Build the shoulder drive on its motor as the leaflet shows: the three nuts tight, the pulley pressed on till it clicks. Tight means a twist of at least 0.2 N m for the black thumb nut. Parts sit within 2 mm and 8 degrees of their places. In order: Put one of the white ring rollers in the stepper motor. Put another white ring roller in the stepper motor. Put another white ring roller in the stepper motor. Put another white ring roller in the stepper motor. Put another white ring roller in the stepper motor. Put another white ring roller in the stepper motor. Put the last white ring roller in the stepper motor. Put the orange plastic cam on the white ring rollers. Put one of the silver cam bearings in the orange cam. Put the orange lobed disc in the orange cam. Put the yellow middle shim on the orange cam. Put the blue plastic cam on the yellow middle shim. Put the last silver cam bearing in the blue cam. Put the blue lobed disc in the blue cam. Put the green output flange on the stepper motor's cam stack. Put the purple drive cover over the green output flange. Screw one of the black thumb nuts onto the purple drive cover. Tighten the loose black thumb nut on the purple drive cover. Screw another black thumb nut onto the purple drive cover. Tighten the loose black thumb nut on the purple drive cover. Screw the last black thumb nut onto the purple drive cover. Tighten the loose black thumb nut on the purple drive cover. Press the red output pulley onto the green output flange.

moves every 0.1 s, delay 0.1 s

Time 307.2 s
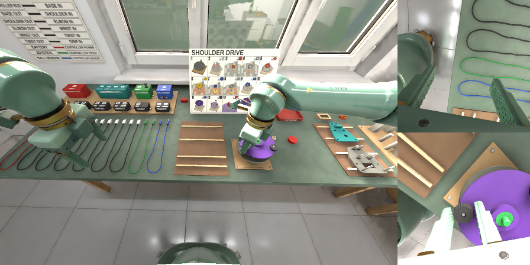C552 R543602315500600500542500591031e609537288 L427585300500600500510500599077e368535257 E500551

R500499499500446500500
R500499500500446501500
R500499500499445501500
R501499500499447500500
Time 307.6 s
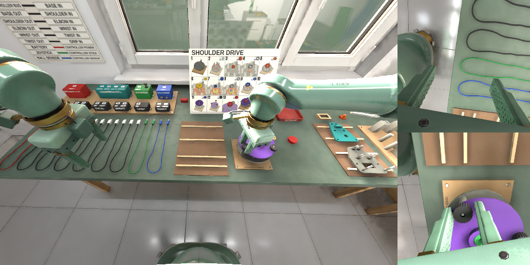C552 R543602315500600500461500592031e608533288 L427585300500600500510500599077e368535257 E500551

R501500499500447500500
R500500499500446501500
R500499500500446500500
R500499500500446500500
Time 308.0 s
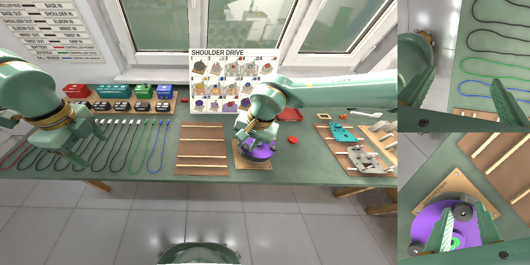C552 R543602315500600500406500533031e607529288 L427585300500600500510500599077e368535257 E500551

R500499500500449500500
R500500499499461500500
R500500499499476500500
R500500500500489500500
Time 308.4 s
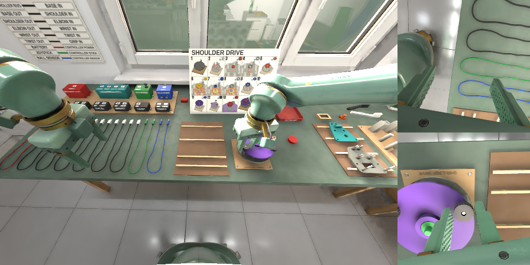C552 R543602315500600500402500478031e607526289 L427585300500600500510500599077e368535257 E500551

hold
hold
R500499499500500500469
hold
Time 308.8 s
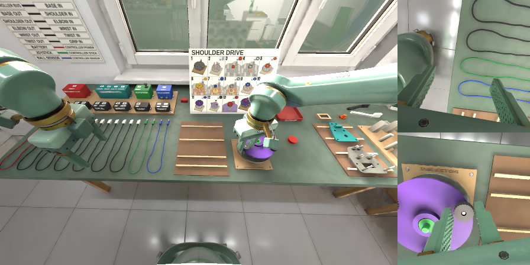C552 R543602315500600500404500472025e607526289 L427585300500600500510500599077e368535257 E500551

hold
hold
R501500499500504500500
R501500499500522500500
R501500499500541500500
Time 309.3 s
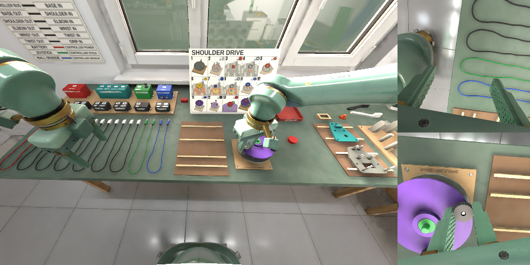C552 R543602315500600500402500478025e607527289 L427585300500600500510500599077e368535257 E500551

R500500499500549500500
R500500499500550499500
R500499499500550499500
R500499499501551499500
